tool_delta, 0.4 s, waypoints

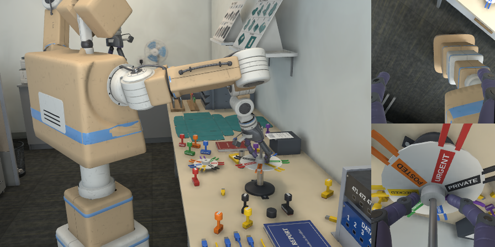R 258 505 1201, 35 91 24, -55 -1 84, 40, tips 0 -28 146, 0 28 146. L -292 222 1496, 0 100 0, 66 0 -75, 126, tips 0 75 146, 0 -74 147. Base. Camera 635, -1 29 96, 100 3 0

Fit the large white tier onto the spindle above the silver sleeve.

R504503485500500500505t500496500i500502500 L500500500 B500500500
